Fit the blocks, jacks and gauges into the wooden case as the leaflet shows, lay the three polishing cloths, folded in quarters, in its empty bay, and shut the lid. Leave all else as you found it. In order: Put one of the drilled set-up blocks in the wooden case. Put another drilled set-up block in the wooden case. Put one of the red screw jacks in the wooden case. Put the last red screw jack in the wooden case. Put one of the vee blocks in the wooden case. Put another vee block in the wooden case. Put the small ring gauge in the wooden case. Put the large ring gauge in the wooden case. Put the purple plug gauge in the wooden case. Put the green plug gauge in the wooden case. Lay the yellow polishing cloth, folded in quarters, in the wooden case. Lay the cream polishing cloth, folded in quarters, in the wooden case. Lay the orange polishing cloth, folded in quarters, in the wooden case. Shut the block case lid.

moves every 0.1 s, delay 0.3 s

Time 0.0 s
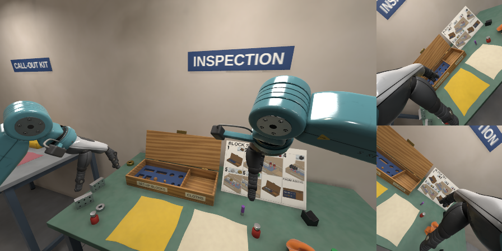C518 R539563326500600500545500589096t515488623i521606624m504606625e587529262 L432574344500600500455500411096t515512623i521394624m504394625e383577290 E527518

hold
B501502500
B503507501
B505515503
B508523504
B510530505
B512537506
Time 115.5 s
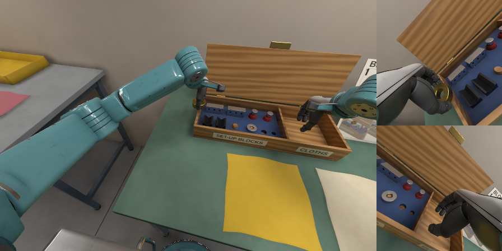C548 R601595331501600503537497593034t515522624i521571625m504572625e627544242 L514596361500600501475501403046t515484624i521424625m504423625e442569310 E512548

R541498484500508500500 L525499491501501500500
R541498484500508500500 L525498492501501500500
R541499484500508499500 L525498492500502500500
R540499484500508499500 L525498492e520493498
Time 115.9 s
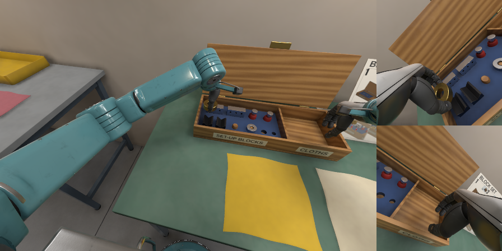C548 R618595324501600503547497588034t515522624i521571625m504572625e631544231 L524596358500600502473502404046t515484624i521424625m504423625e451568309 E512548

R540499484500507500500 L525499492e520493497
R541498484500507500500 L526498492501501499500e521493496
R541498484500508500500 L526498491e520491496
R540499484500508499500 L525501491500501500500e518488497
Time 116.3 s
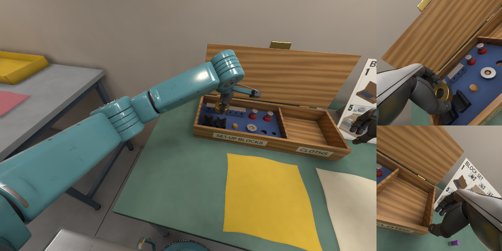C548 R635594317502600503557497582034t515522624i521571625m504572625e632544223 L535595354500600501472501404046t515484624i521424625m504423625e460566308 E512548

R540499484500508499500 L523505492500501500500e517487498
R540499484500508500500 L519512495500501500500e513491497
R540500484500508500500 L513518496e508496497
R536509485500507499500 L506523498e503500499
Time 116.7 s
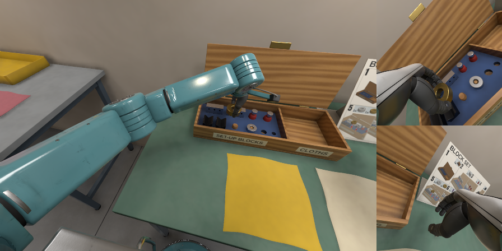C548 R652594310502600502566497575034t515522624i521571625m504572625e633544217 L546596351500600502470502405046t515484624i521424625m504423625e468561307 E512548

R530518488500505499500 L502524499e499502500
R518524493500503500500 L500521500e498500501
R506524498 L500516500e499498501
R500519499 L499510501e499497501
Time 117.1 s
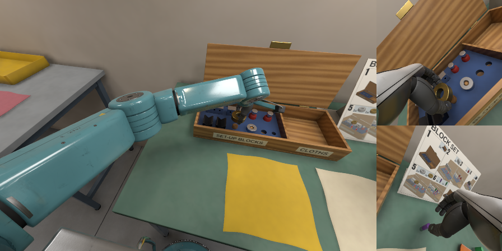C548 R668597304503600502573497568034t515522624i521571625m504572625e633544215 L549605350500600502470502405046t515484624i521424625m504423625e471561306 E512548

R499511500 L499506500e499497501
R500505500 L500502500e500498500
R500502500 Le500499500
hold
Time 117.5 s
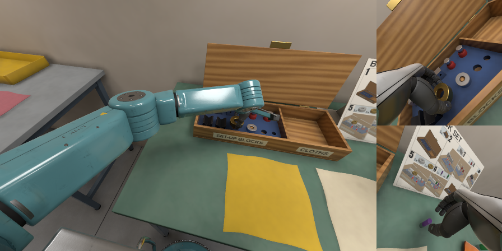C548 R669605303502600502574497567034t515522624i521571625m504572625e633545215 L549611350500600502470502405046t515484624i521424625m504423625e470560306 E512548

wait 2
L500500500
L500501500
L501503500
L501504500
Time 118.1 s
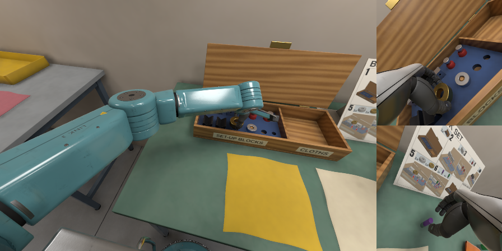C548 R669606303502600502574497567034t515522624i521571625m504572625e633545215 L549611350500600502470502405046t515484624i521424625m504423625e470560306 E512548

L500505500
L500505500
L500505500
L500505500
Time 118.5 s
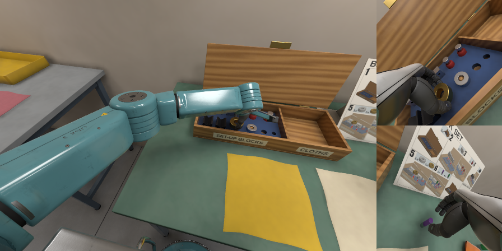C548 R669606303502600502574497567034t515522624i521571625m504572625e633545215 L549613350500600502470502405046t515484624i521424625m504423625e471561306 E512548

L500505500
L500504500
L500503500
hold
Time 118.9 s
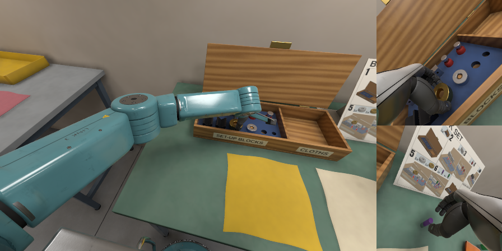C548 R669606303502600502574497567034t515522624i521571625m504572625e633545215 L549616350500600502470502405046t515484624i521424625m504423625e471562305 E512548

L500501500t501481497
hold
hold
L500499500
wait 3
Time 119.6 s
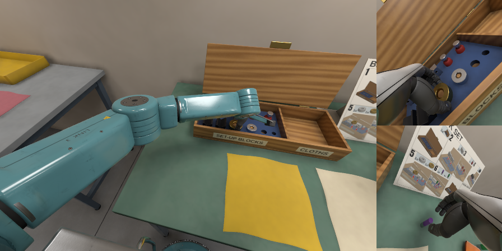C548 R669606303502600502574497567034t515522624i521571625m504572625e633545215 L549616350500600502470502405046t515484624i521424625m504423625e471562305 E512548

L500501500t501488498i499506499m501505499
Lt500498500i500501500m500501500
L500502499t500501500i500499500m500499500
Lt500501500i500499500m500499500
Lt500502500i500498500m500498500
Lt500503500i500498500m500498500
Lt500505500i500493500m500494500
Lt500503500i500495500m500495500
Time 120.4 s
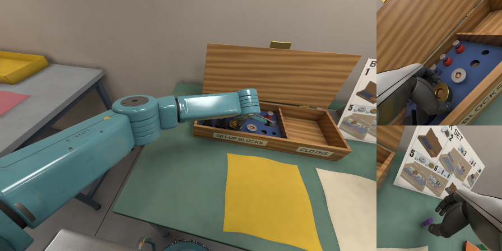C548 R669606303502600502574497567034t515522624i521571625m504572625e633545215 L549617350500600502470502405050t515486624i521422625m504421626e471563305 E512548

Lm500497500
hold
hold
hold
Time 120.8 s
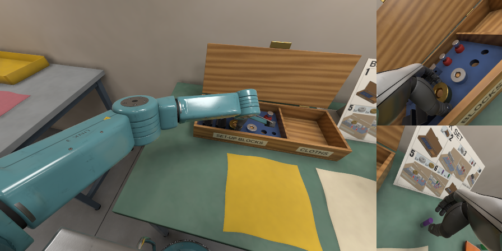C548 R669606303502600502574497567034t515522624i521571625m504572625e633545216 L549617350500600502470502405059t515490624i521417625m504416626e471563305 E512548

L500498500
L500496500
L500492500
L500485500
L500478500
L500474501e498482505
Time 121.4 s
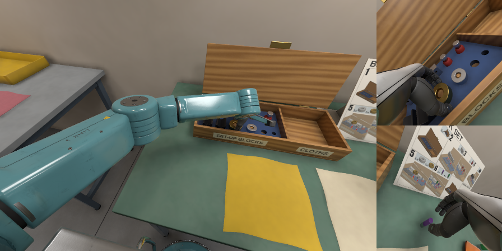C548 R669606303502600502574497567034t515522624i521571625m504572625e633545216 L549616350500600502470502405059t515490624i521416625m504416626e471562305 E512548

L500477500e498479505
L500486500e499486503
hold
hold
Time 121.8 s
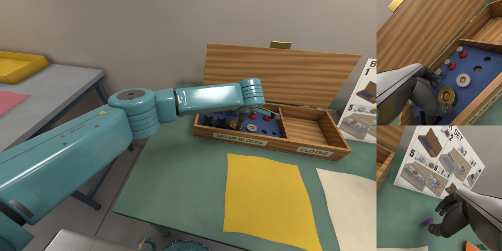C548 R669606303502600502574497567034t515522624i521571625m504572625e633545215 L550607350500600502470502405059t515490624i521416625m504416626e470556307 E512548

hold
L498496498t500495500i500504500m500505500
R500501500 L495491496t500494500i500505500
R500502500 L490485493i500505500m500505500
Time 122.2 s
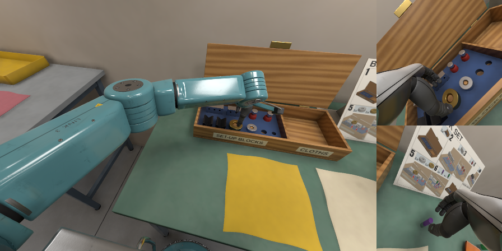C548 R669606303502600502574497567034t515522624i521571625m504572625e633545215 L549604350500600502470502405059t515490624i521416625m504416626e470554308 E512548

R500503500 L485481490t500496500i500505500m500506500
R500504500 L475482488500501500500t500496500i500505500
R500504500 L466487488t500496500
R500504500 L460493488499501500500t500494499i500504499m500502499e458496510
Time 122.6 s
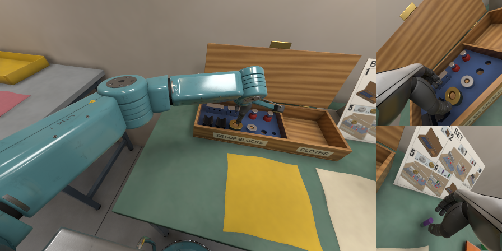C548 R669606303502600502574497567034t515522624i521571625m504572625e633546216 L545599347501600502470502405048t515485624i521422625m504422626e465552310 E512548

R500504500 L458496488t500499500i500501500m500501500
R500505500 L457498488499502501500
R500505501 L458498489
R500504501 L458498489499501501500
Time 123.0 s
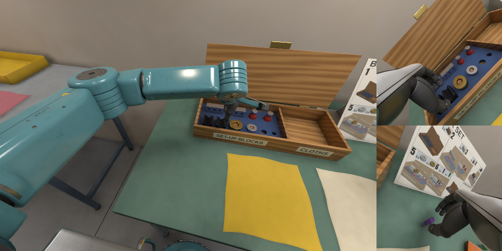C548 R669608303502600502574497567034t515522624i521571625m504572625e633546216 L530594342501600502468503405038t515479624i521427625m504426625e448551314 E512548

R500504500 L458498489498501501500
R500504500 L458499489498502501500e457497494
R500504500500500499500 L458499489
R499504500 L458498489499501500500
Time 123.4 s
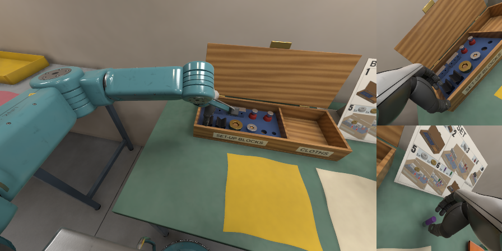C548 R669610303502600502574497567034t515522624i521571625m504572625e633546216 L512593337501600502466502406040t515481624i521426625m504426626e430552314 E512548

R499504500 L458498488499501500500
R500504500 L458497489499501501500
R501505500 L458497489499502501500
R500505500 L459498489e458493476
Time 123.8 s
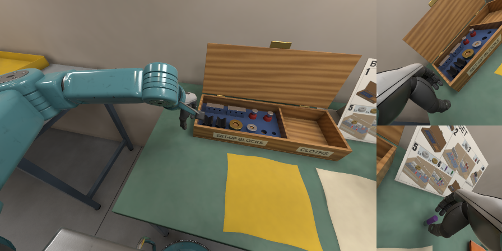C548 R669612303503600502574496567034t515522624i521571625m504572625e633547217 L494592332501600501464501407040t515481624i521426625m504426626e411551309 E512548

R500504500 L460498489
R500503500 L465498491499501500500
R500503500 L473499493
R500502500 L482499495500501501500
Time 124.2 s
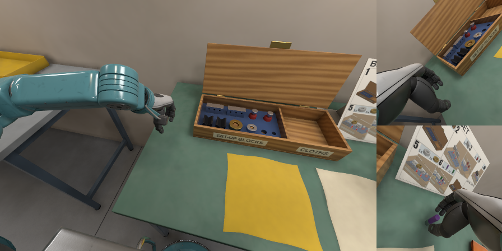C548 R669614304503600502574496567034t515522624i521571625m504572625e633547217 L476591328500600501463501407040t515481624i521426625m504426626e393549299 E512548

L489499497
R501501500 L495500499
hold
hold
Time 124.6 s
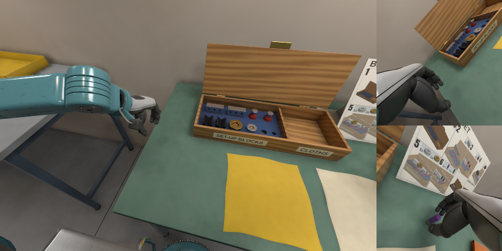C548 R669614304503600502574496567034t515522624i521571625m504572625e633547217 L468591325500600501461500408040t515481624i521426625m504426626e385548292 E512548

hold
Rt500503500i500499501m500497500
Rt500506500i500496501m500495500
Ri500496500m500495500
Rt500505500i500493500m500494500
Rt500504500i500493500m500494500
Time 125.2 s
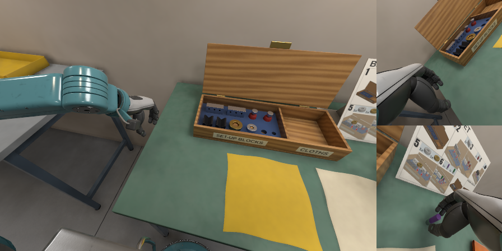C548 R669615304503600502574496567032t515523624i521571626m504570626e633547218 L467591325500600500461500408040t515481624i521426625m504426626e385548291 E512548

Rt500504500i500494500m500494500
Rt500504500i500493500m500494500
Rt500504500i500494500m500494500
Rt500504500i500493500m500494500
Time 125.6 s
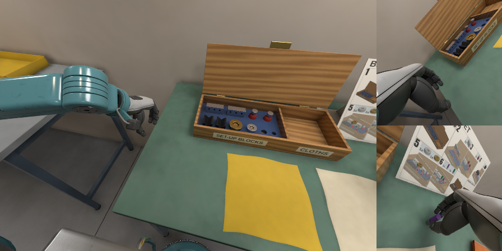C548 R669615304503600502574496567018t515530624i521563626m504563626e633547218 L467591325500600500461500408040t515481624i521426625m504426626e385548291 E512548

Rt500502500i500496500m500494500
Rt500499500i500499499m500494500
Rt500507498i500494498m500498499
Rt501514496i499491497m501498498
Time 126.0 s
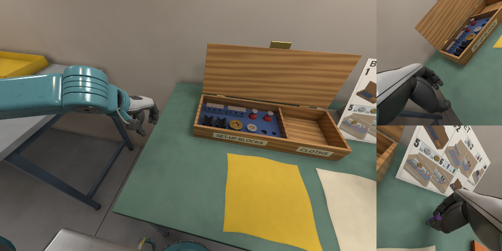C548 R669615304503600502574496567009t515533625i521557626m504556626e633547218 L467591325500600500461500408040t515481624i521426625m504426626e385548291 E512548

hold
Rt501514496i499491497m500496498
Rt501513496
Rm500495497
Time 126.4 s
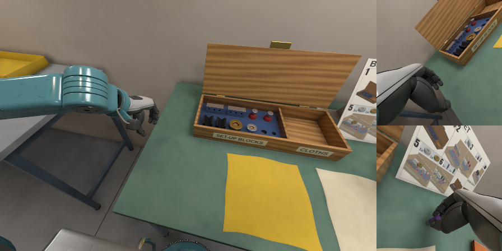C548 R669615304503600502574496567007t515534624i521556626m504555626e633547218 L467591325500600500461500408040t515481624i521426625m504426626e385548291 E512548

Ri499490496
Rt501513496
Rt501514496
hold
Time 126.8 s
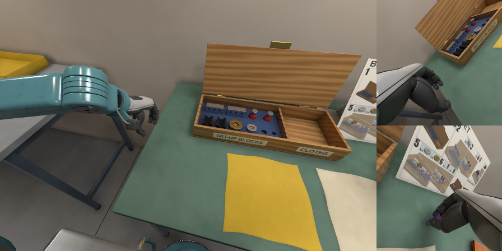C548 R669615304503600502574496567006t515534624i521556626m504555626e633547218 L467591325500600500461500408040t515481624i521426625m504426626e385548291 E512548

hold
Rt501515495i499490496
Ri499489496
Rm501495498
Rt502516495
hold
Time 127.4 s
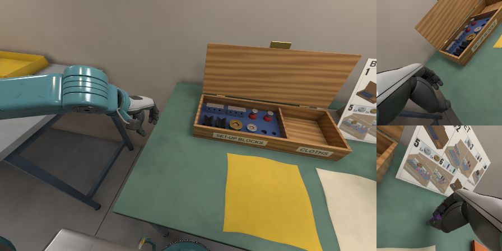C548 R669615304503600502574496567006t515534624i521556626m504555625e633548218 L467591325500600500461500408040t515481624i521426625m504426626e385548291 E512548

R500499500i499488495m500494497
R500495500
R500489500t502516494
R500480500
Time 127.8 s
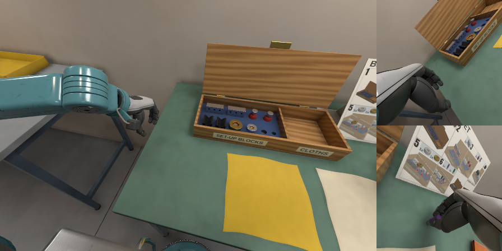C548 R669615304503600502574496567006t515534624i521556626m504555626e633547218 L467591325500600500461500408040t515481624i521426625m504426626e385548291 E512548

R500472500
R500464500
R498459501
R490462504500498500500
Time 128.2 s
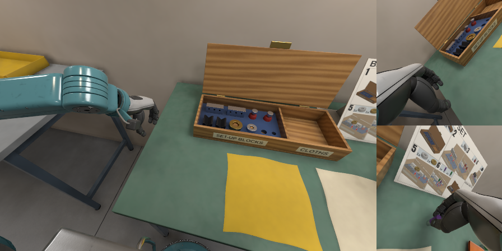C548 R670607304503600502574496567006t515534624i520556626m504555625e633546216 L467591325500600500461500408040t515481624i521426625m504426626e385548291 E512548

R480469509500496500500
R469481514500493500500
R463493518500492500500
R460499519500492501500
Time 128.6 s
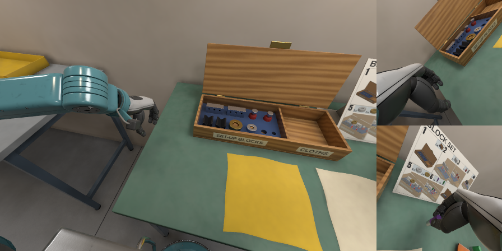C548 R665591305503600503572496569006t515534624i520556626m504555625e633543215 L467591325500600500461500408040t515481624i521426625m504426626e385548291 E512548

R460500519500492501500
R460500518500491500500
R460500518500491500500e499497515
R460499519500491500500
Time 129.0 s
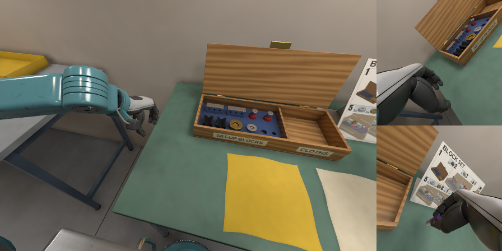C548 R649589313502600503563496577006t515534624i520556626m504555625e633544219 L467591325500600500461500408040t515481624i521426625m504426626e385548291 E512548

R460499519500491500500
R460500518500492501500
R459499518500492501500
R460499519500492500500
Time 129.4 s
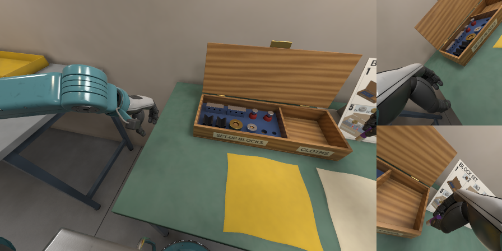C548 R632589321503600503552496585006t515534624i520556626m504555625e632542226 L467590325500600500461500408040t515481624i521426625m504426626e385548291 E512548

R460500519500491500500
R460500518500491500500
R460500518500491500500
R460499519500492500500
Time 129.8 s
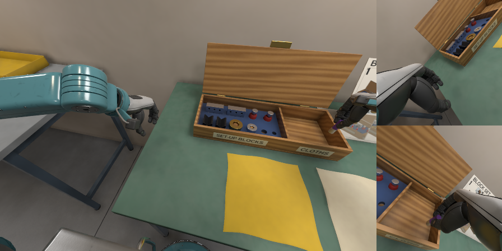C548 R615588329502600504542496591006t515534624i520556626m504555625e630543236 L467590325500600500461500408040t515481624i521426625m504426626e385548291 E512548

R460500519500492501500
R461502518500492501500
R463507516501492500500
R474521512501494500500
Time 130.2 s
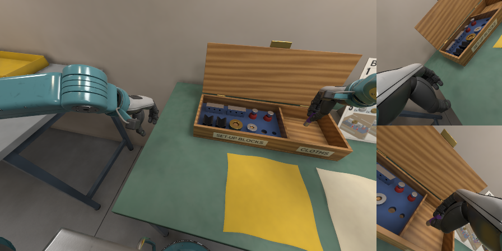C548 R598588337501600503530496595006t515534624i520556626m504555625e625543247 L467590325500600500461500408040t515481624i521426625m504426626e385548291 E512548

R487534506500497500500
R496535502 L500500500
R499529500
R500519500
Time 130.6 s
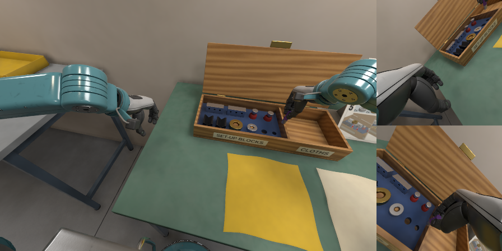C548 R587597342501600504522496597006t515535624i520556626m504555625e621547254 L467590325500600500461500408040t515481624i521426625m504426626e385548291 E512548

R500511500
R500505500
R500502500
hold
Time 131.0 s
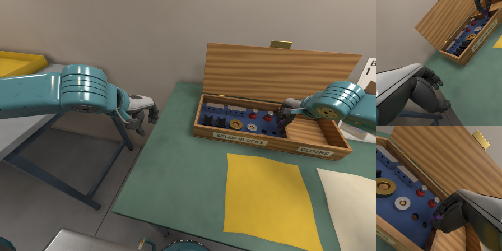C548 R586606342501600504522496597006t515535624i520556626m504555625e620551255 L467590325500600500461500408040t515481624i521426625m504426626e385548291 E512548

hold
Rt501516495i500488496
R500501500
R500502500
R500503500
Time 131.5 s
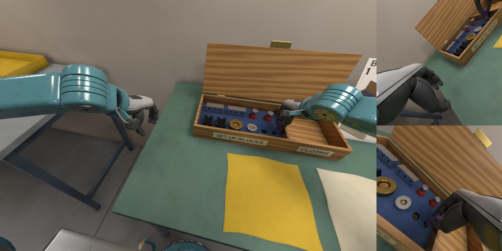C548 R586606342501600504522496597006t515535624i520556626m504555625e620551255 L467590325500600500461500408040t515481624i521426625m504426626e385548291 E512548

R500504499
R500505499
R500506500e499498500
R500505500
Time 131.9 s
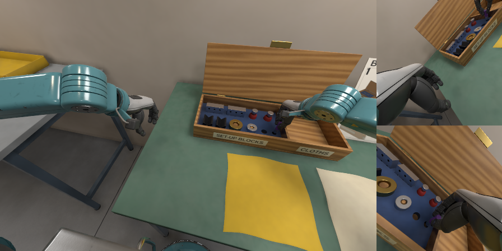C548 R586607342501600504522496597005t515534624i522555626m504555625e620551255 L467590325500600500461500408040t515481624i521426625m504426626e385548291 E512548

R500504500
R500506500
R500505500
R500505500
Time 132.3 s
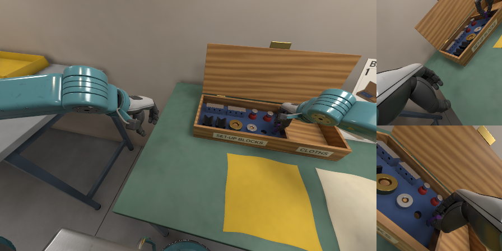C548 R586610342501600504522496598005t515534624i522555626m504555625e620552255 L467591325500600500461500408040t515481624i521426625m504426626e385548291 E512548

R500505500
R500504500
R500502500
hold
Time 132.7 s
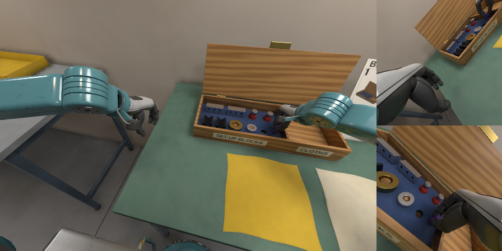C548 R586613342501600504522496597005t515534624i522555626m504555625e620553255 L467591325500600500461500408040t515481624i521426625m504426626e385548291 E512548

hold
Rt501508498i499494498m500497499
Rt501500500i500499500m500499500
Rt500499500i500501500m500501500
